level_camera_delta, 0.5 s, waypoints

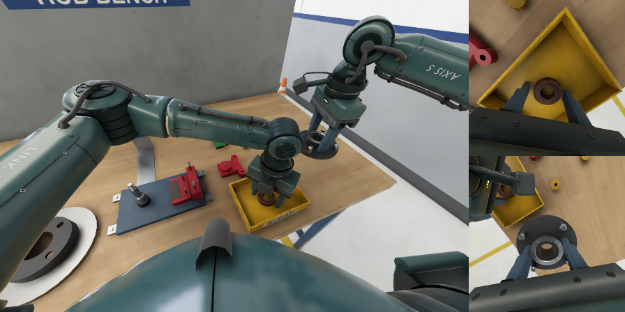R 217 263 316, 0 100 1, -10 -1 100, 54. L 89 392 221, 0 100 0, 84 0 -55, 61. Base. Head -5 46. Camera 409, 0 72 69, 100 0 0

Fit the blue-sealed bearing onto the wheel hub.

R500498500500500500490 L500453500
